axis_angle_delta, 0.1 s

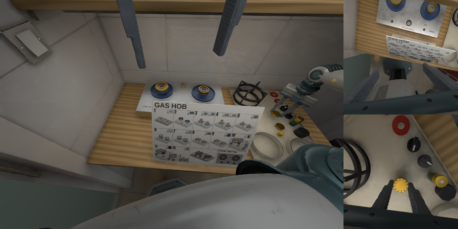R 352 -735 50, 0 0 -100, -91 -42 0, 43. L 309 -96 495, -1 -1 -100, 0 -100 1, 128. Base. Camera 124 -25 585, 58 -16 -80, -27 -96 0

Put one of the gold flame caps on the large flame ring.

right position: 2.1 3.8 5.0; rotation: 0.00 1.00 0.04 0.1; gripper: 3.0
left position: 0.0 0.0 0.0; rotation: -0.33 -0.94 0.02 0.1
base: 0.0 0.0 0.0
